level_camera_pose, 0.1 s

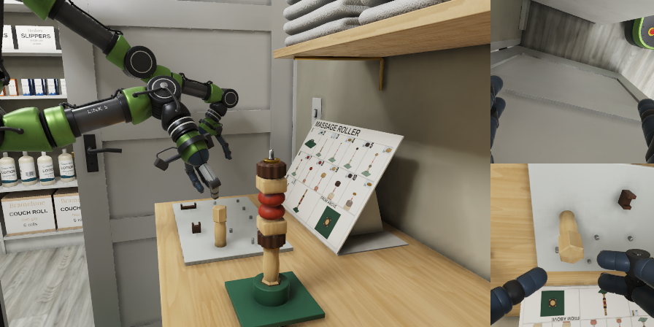R -80 239 757, 29 93 22, -46 -6 89, 43, tips 0 -31 129, 12 29 130, -12 30 130. L -136 271 1325, 0 100 0, -89 0 -46, 126, tips 0 75 145, 12 -74 147, -12 -74 147. Base. Camera 378, 0 22 98, 100 1 0
R480560439529593522454494589043t500500500i500500500m500500500 L466568581500600500411500454126t500500500i500500500m500500500 B500500500

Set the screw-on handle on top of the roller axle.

R481563440529593522454494588043
